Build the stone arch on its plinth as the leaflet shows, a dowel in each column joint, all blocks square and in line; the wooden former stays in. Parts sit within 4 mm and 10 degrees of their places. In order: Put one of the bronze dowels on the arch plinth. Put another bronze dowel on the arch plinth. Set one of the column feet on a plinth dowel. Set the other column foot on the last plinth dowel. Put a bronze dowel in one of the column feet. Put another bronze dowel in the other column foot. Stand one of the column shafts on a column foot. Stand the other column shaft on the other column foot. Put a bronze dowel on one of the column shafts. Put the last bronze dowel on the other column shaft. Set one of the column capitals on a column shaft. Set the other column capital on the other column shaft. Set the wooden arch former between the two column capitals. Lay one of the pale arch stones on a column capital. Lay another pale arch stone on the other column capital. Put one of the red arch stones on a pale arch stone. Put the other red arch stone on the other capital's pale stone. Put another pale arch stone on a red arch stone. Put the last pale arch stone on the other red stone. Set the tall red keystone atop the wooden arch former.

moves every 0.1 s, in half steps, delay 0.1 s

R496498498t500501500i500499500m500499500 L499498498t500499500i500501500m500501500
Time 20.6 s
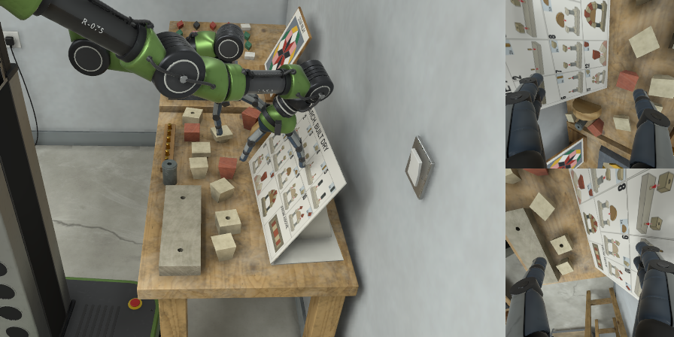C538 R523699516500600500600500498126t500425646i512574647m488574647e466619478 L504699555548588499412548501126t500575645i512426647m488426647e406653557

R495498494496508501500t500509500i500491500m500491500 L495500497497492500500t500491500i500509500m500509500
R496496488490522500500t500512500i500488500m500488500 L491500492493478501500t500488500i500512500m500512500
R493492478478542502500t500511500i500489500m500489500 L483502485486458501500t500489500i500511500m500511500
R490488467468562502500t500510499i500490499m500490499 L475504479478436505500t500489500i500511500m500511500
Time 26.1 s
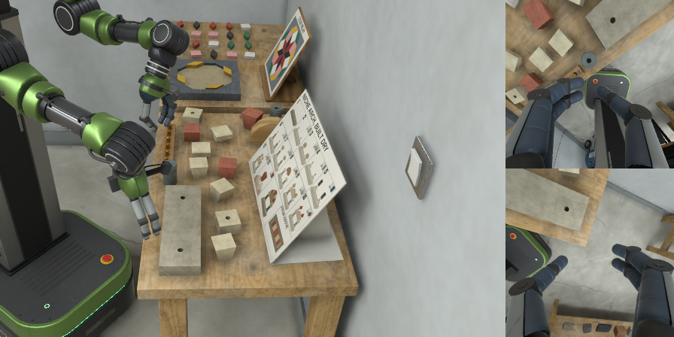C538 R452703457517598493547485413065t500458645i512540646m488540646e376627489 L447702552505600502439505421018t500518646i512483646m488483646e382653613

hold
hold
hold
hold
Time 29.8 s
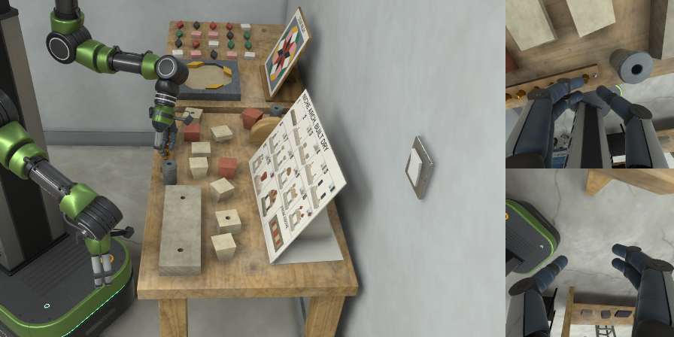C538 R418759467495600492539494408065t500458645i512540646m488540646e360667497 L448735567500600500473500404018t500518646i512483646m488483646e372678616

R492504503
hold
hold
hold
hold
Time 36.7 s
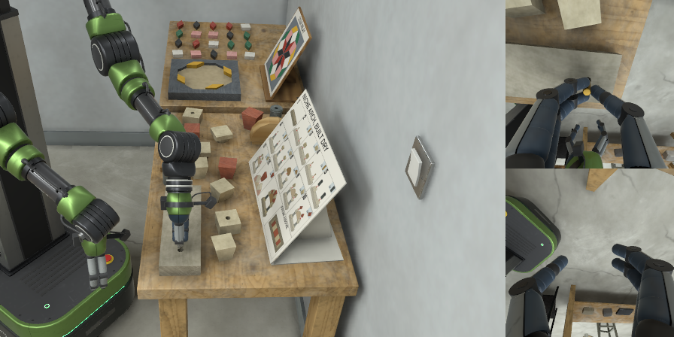C538 R416760468494599491538494408065t500458645i512540646m488540646e359667498 L469734475500600500507500400000t500509646i512491647m488493646e419656561

L497512502
L497512502
L498510501
L498510501
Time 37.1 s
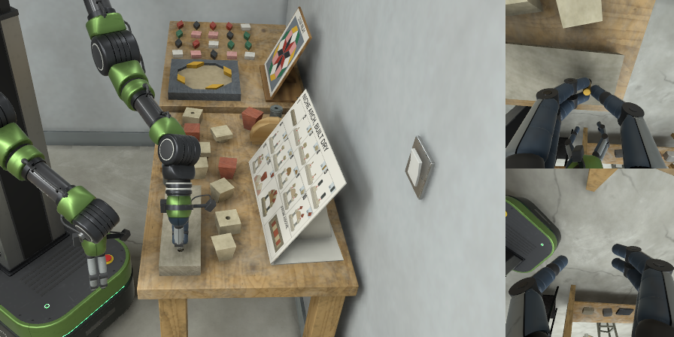C538 R416760468494599491538494408065t500458645i512540646m488540646e359667498 L468736475500600500507500400000t500509646i512491647m488493646e419656561

L500510503
L500510503
L500512503
L498512504
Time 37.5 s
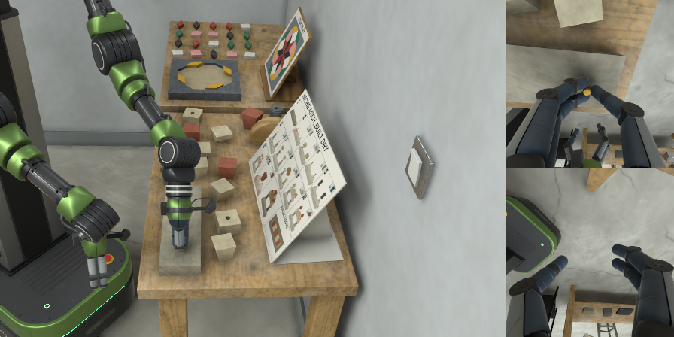C538 R416760468494599491538494408065t500458645i512540646m488540646e359667498 L469738475500600500507500400000t500509646i512491647m488493646e420655560

L498510501
hold
L498500501
hold
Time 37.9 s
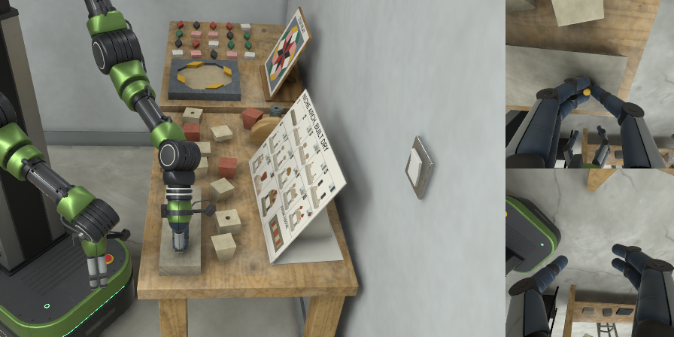C538 R416760468494599491538494408065t500458645i512540646m488540646e359667498 L469740475500600500507500400000t500509646i512491647m488493646e420654559

hold
Lt500497499i500504499m500502500
Lt500501499i500499499m500498500
Lt500506500i500495499m500493500
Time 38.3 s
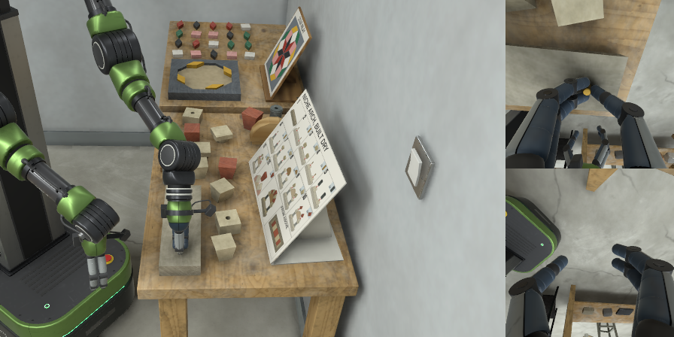C538 R416760468494599491538494408065t500458645i512540646m488540646e359667498 L469740475500600500507500400000t500509646i512491647m488493647e420654559

Lt500508500i500493499m500492500
Lt500507500i500493500m500491500
hold
Li500498500m500498500
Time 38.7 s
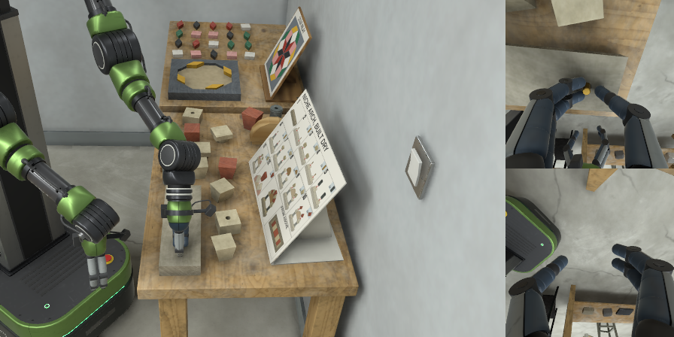C538 R416760468494599491538494408065t500458645i512540646m488540646e359667498 L469740475500600500507500400016t500517645i512484647m488484646e420654559

hold
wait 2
L498482504
L498466507t500501500i500499500m500499500
L495448529501504504500
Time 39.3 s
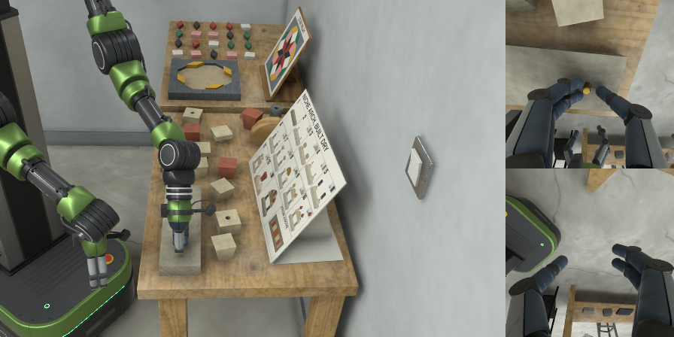C538 R416760468494599491538494408065t500458645i512540646m488540646e359667498 L469739475500600500507500400017t500517645i512484646m488484647e420654559

L489440560501508512500
L482442600501512517500
L475452634499514518500
L471466660498514517500
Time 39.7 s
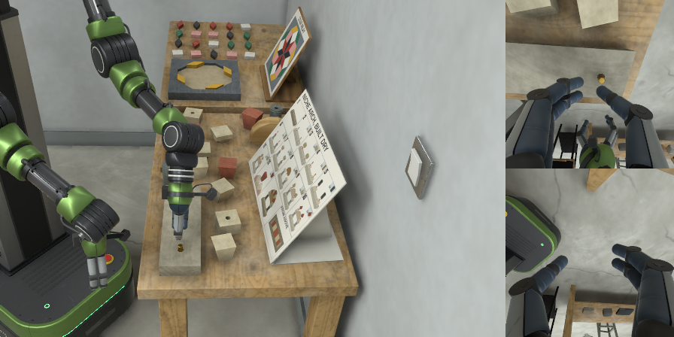C538 R416760468494599492538494408065t500458645i512540646m488540646e359667498 L467731484495600500503500400019t500518645i512483646m488483647e417661567

L466476674498514514500
L463484679499512511500
L463488682501510507500
L460492682500508503500
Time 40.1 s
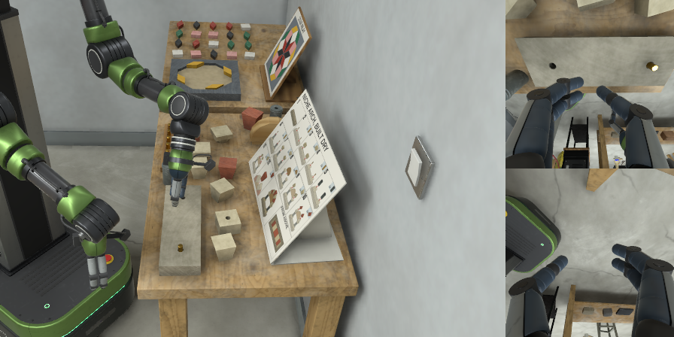C538 R416760468494599491538494408065t500458645i512540646m488540646e359667498 L462727513488599499496498400019t500518645i512483646m488483647e406674590

L460494682
L460496682500504497500
L460498682501502494500
L459502680501498492500
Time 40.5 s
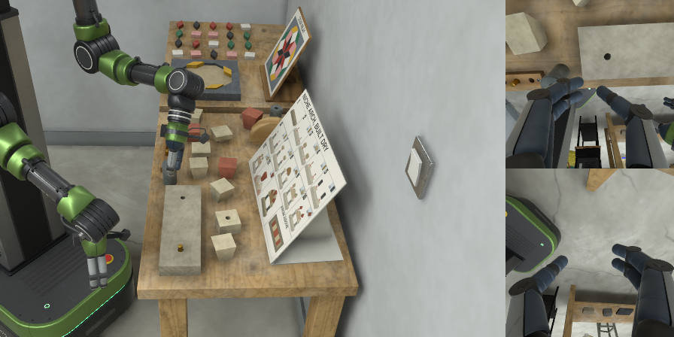C538 R416760468494599491538494408065t500458645i512540646m488540646e359667497 L456726540489599498494498400019t500518645i512483646m488483647e391678607

L457506679503496490500
L456518674503492488500
L459528662505492483500
L467542626504492486500
